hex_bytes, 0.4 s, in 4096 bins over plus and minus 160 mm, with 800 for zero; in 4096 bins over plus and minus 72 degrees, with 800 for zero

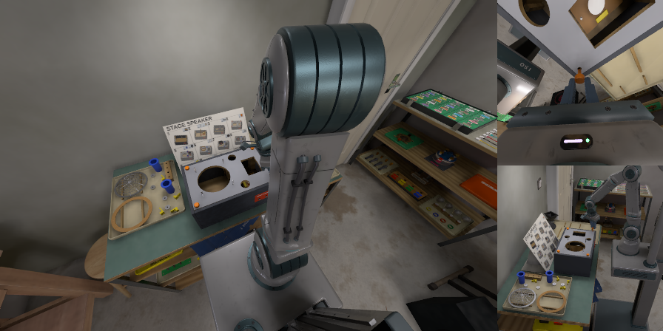R 101 539 415, 27 96 -5, 19 0 98, 17. Base. Camera 1599, 0 77 64, 100 0 0

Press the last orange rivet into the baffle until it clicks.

83180589D802800807FFF800800800
